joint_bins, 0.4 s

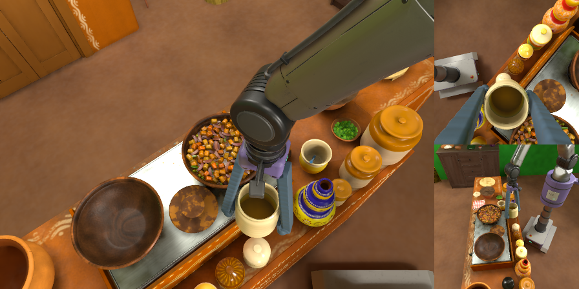R joints 25 36 113 7 32 79, 610 -242 277, 1 7 -100, 94 -34 -1, 110. Torso joints 382. Camera 651 -5 1044, 7 -49 -87, -100 -1 -7

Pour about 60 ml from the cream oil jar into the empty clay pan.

123 144 87 151 154 129 135 128
